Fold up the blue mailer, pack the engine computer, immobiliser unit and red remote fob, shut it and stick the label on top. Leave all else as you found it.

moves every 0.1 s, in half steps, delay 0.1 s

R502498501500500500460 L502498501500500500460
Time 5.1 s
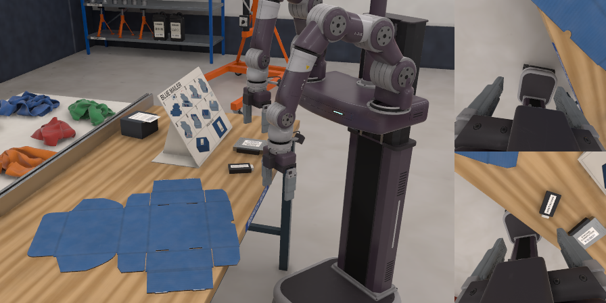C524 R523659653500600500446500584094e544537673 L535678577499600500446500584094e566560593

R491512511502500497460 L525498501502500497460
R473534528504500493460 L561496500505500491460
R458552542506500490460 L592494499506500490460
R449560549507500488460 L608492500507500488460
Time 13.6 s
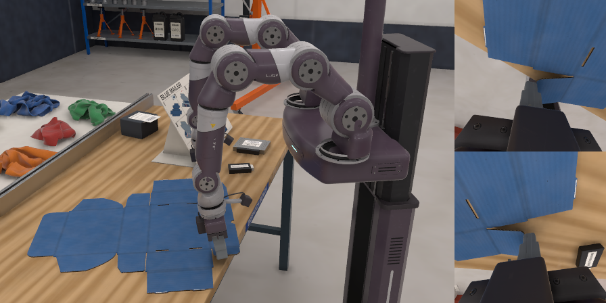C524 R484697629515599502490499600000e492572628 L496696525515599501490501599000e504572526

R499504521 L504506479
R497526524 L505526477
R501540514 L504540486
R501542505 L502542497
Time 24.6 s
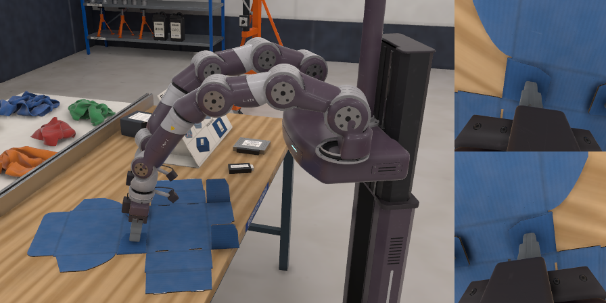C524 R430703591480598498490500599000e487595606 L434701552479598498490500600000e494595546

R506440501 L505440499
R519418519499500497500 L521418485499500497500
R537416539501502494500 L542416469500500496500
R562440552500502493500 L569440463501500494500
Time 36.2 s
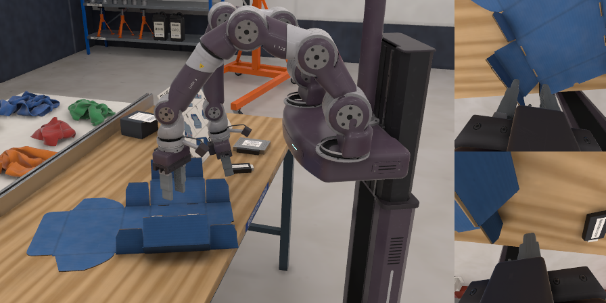C524 R502690623521598502492500600000e498563624 L464662547500600499560501580055e512554541

R518524436 L495548588502566501524
R492518451 L498582562503566499500
R487510471 L498602541503568499500
L498608529502566501500
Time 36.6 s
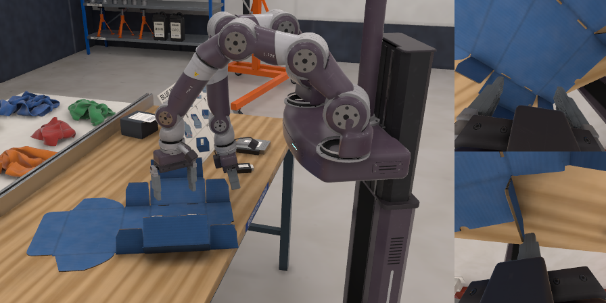C524 R505695611521598502492499600000e499568612 L463674564501600500590500543094e508563552

R499498497 L500598523502554501500
L504586521502538501500
L504570516501520503500
L503558511501508503500
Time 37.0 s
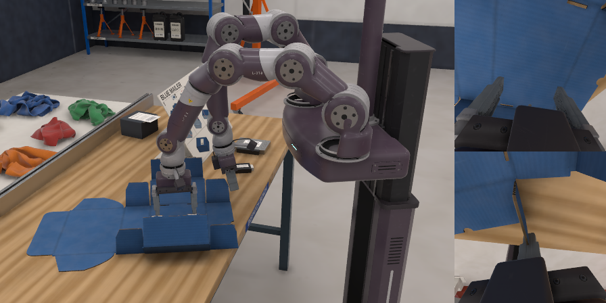C524 R504695610521598502492500600000e499569611 L462694569501600500599499510094e502579556

L501546505
L502538501
L503522499
hold
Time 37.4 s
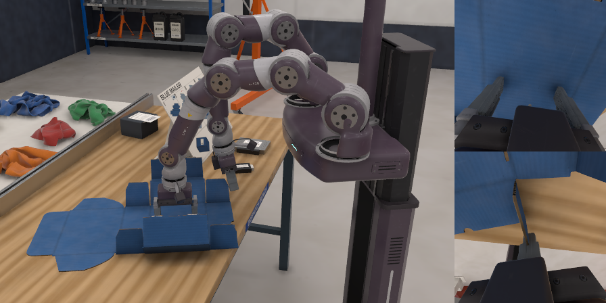C524 R504695610521598502492500600000e499569611 L462703570500600500600500508094e500588558

hold
hold
hold
L502504501
L502510501
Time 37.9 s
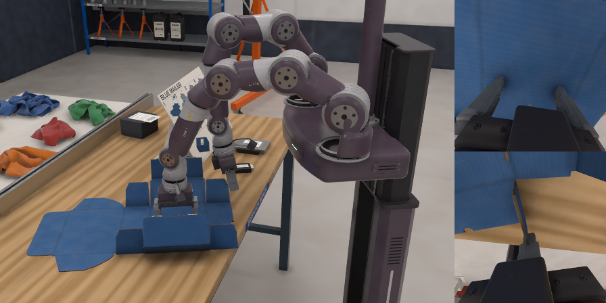C524 R504695610521598502492500600000e499569611 L462703570500600500600500508094e500589558

L503512499
L503518499
L503520499
L503524499
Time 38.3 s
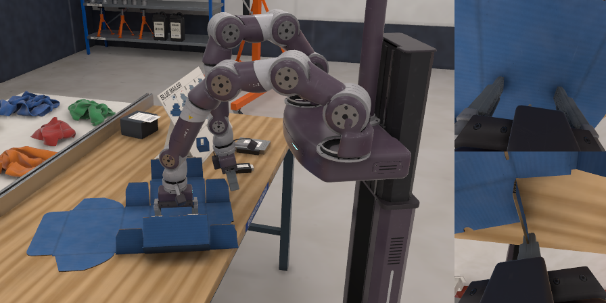C524 R505695610521598502492500600000e499569611 L462704570499600500600501508093e500590558

hold
hold
R488498500
R479494499 L503526499
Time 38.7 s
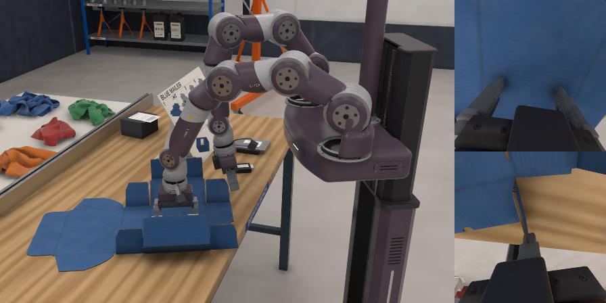C524 R505695610521598502492500600000e499569611 L462704570499600500600501508093e500590558

R476484497
R473472498
R469468497
R464466497
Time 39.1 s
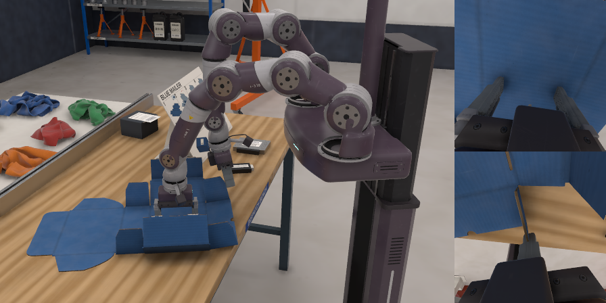C524 R501691610521598502492500600000e499566612 L462704570499600500600501508093e499590558

R452466494
R445470495 L505528499
R439476493
R434482493 L508528498
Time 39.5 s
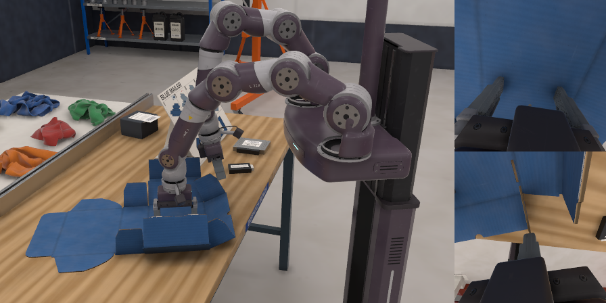C524 R493684609522598502492500600000e500561614 L462704570499600500600501509093e499590558

R431492491
R429502490
R430510488
R436518489
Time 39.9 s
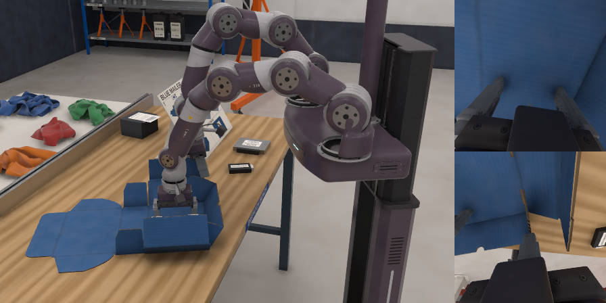C524 R479682608522598502492500600000e497563614 L462704570499600500600501509093e499590558

R446522493
R458520496
R480494498500500507500
R493468500499500513500
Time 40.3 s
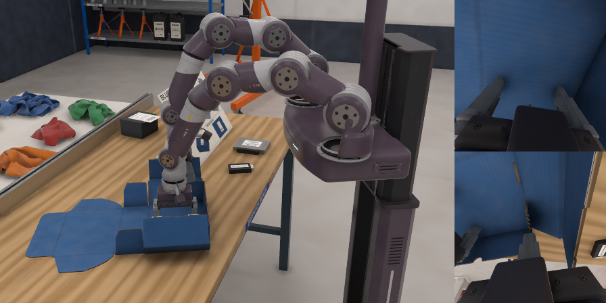C524 R470686606521598502492500600000e493569614 L462704570499600500600501509093e499590558

R472456500497500517500
R438462498498500515500
R410476494500500516500
R396490491500500516500
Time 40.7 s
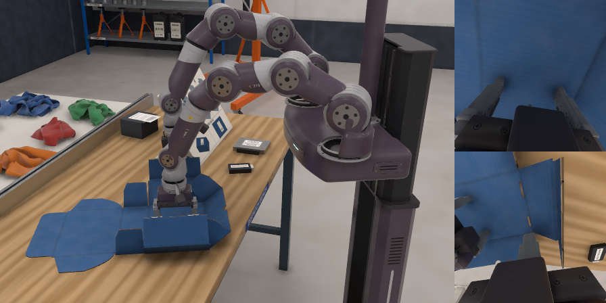C524 R462677606510599501492500600000e496563615 L462704570499600500600501509093e499590558

R391496490500500516500
R389498491500498516500
R389498491500500516500
R391502490497500517500
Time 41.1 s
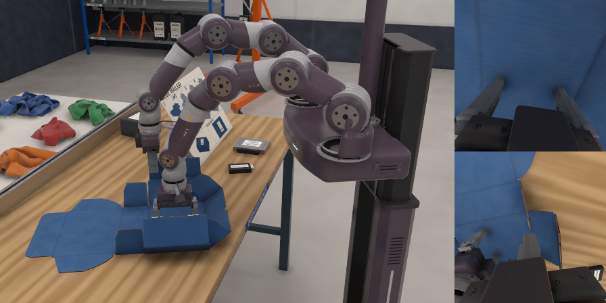C524 R439676604499600501492499600000e490570615 L462704570499600500600501509093e499590558

R397518492499500518500
R408538493499500518500
R432562496499500518500
R454574498499500518500
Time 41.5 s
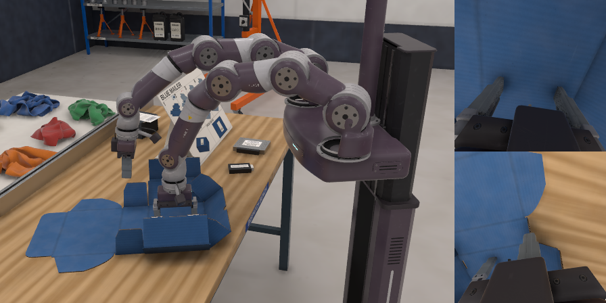C524 R419681603489599499492500600000e484586615 L462704570499600500600501509093e499590558

R471568498499500518500
R480556498499500518500
R492534498
R504480500501500494500 L498500499500500500500
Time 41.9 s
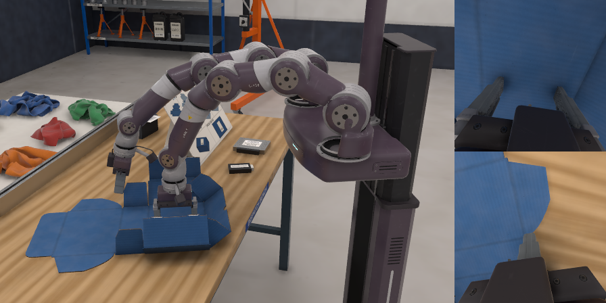C524 R414694603478597499492500600000e483598615 L462704570499600500600501509093e499590558

R506470501501500491500
R503484499
hold
hold
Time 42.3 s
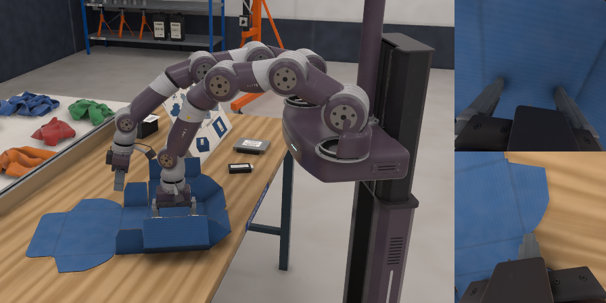C524 R414691603481598499492500600000e483597615 L461704570499600500600501509093e500589558

R496514495499498506500
R488526493498494511500
R494520494
R499506497500498504500
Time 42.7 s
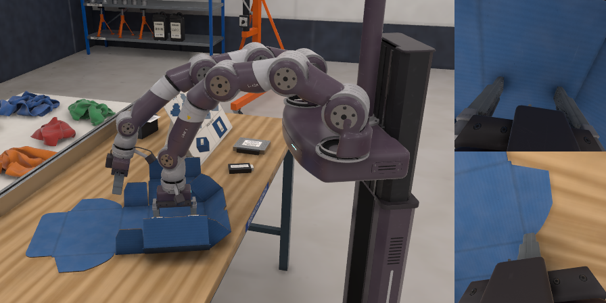C524 R412694602477597498490500599000e483599615 L461704570499600500600501509093e500589558

hold
hold
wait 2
L503504499
L503510499
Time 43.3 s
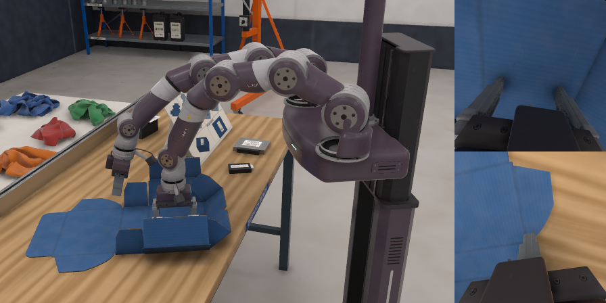C524 R412694602476597497489500599000e483599615 L461704570499600500600501509093e500589558

L503516499
L503520499
L503522499
L503524499
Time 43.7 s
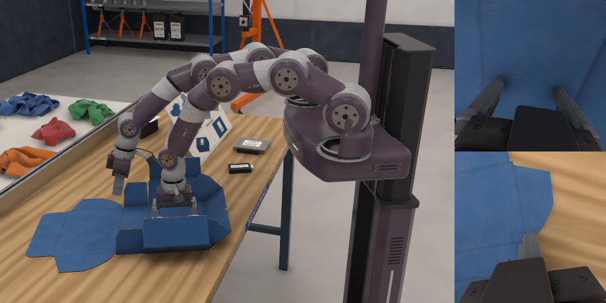C524 R412694602476597497489500599000e483599615 L461704570499600500600501509093e499590558

hold
hold
R509498501
R518494501
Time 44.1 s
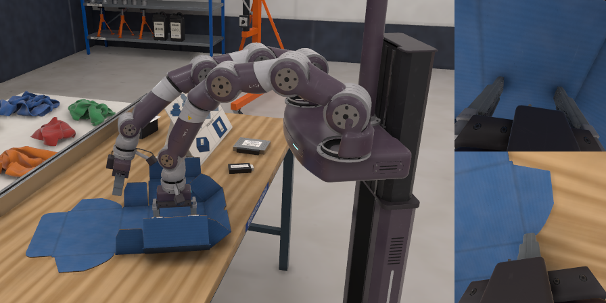C524 R413694602476597497489500599000e483600615 L461704570499600500600501509093e499590558

R521484501
R522474502
R526468504
R530464504
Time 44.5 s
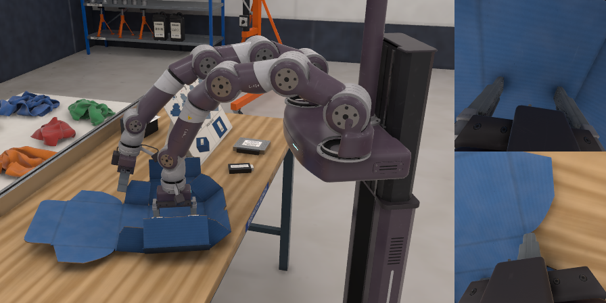C524 R417690602475597497489500599000e484592615 L461704570499600500600501509093e499590558

R542466504
R552474506
R559482507
R563488508
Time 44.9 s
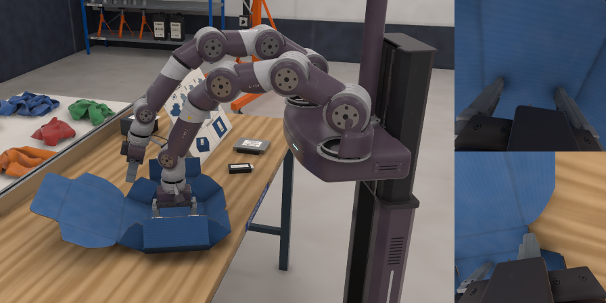C524 R424683603474596497489500599000e487580615 L461704570499600500600501509093e499590558

R570502505
R572512504
R568522504
R561528504
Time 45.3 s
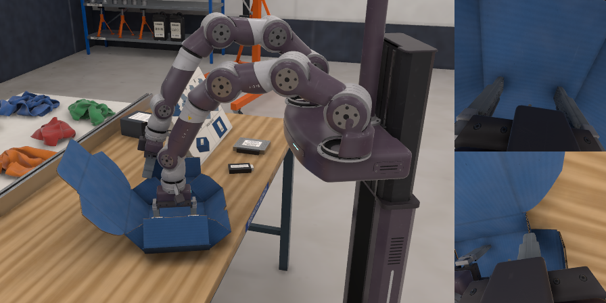C524 R438680604474597497489500599000e493570615 L461704570499600500600501509093e499591558

R555534503
R543534503
R522524502
R506514501
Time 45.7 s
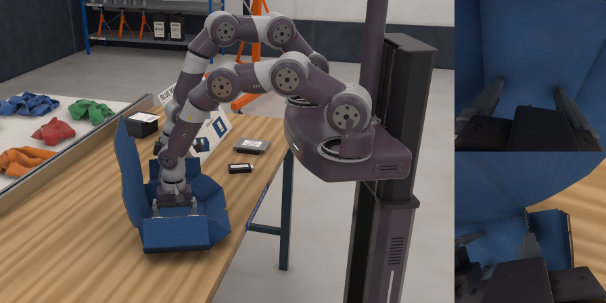C524 R448685604475597497489500599000e495568614 L461704570499600500600501509093e499591558

hold
hold
R496508500 L503502499
L505478499
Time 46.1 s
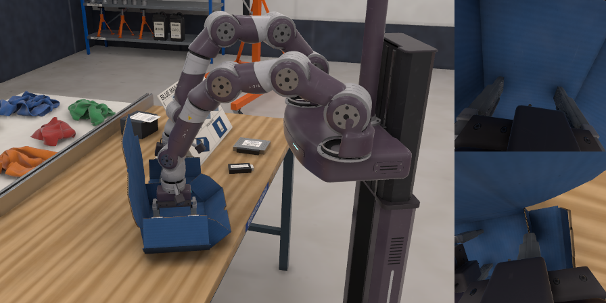C524 R449685605476597497489500599000e496569614 L461704570499600500600501509093e499590558

L504440498
L505410496
L513398489
L520400482
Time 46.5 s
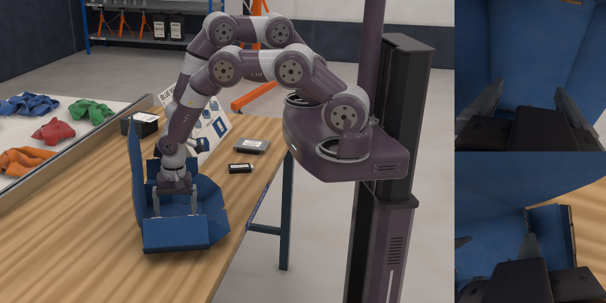C524 R448686604476597497489500599000e496569614 L462691569499600500600501509094e502580557

L533408469
L549420455499498497500
L562444440
L569470432
